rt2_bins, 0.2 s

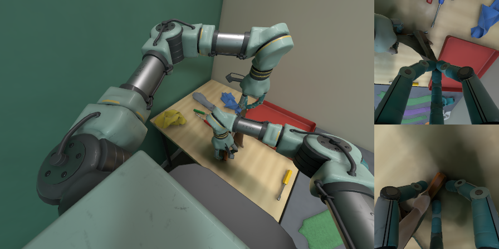R 423 92 20, 11 -28 -95, -36 88 -30, 37, tips 0 -26 146, 22 13 147, -23 13 146. L 548 114 236, 17 -1 -98, 72 69 12, 2, tips 0 8 148, 7 -5 147, -9 -5 147. Base. Camera 86 51 590, 49 41 -77, 64 -77 0

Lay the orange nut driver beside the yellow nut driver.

0 128 128 128 128 128 128 203 128 127 128 126 127 128 130 127 128 128 128 128 128 128 128 255 128 128 128 128 128 128 128 128 128 128 128 128
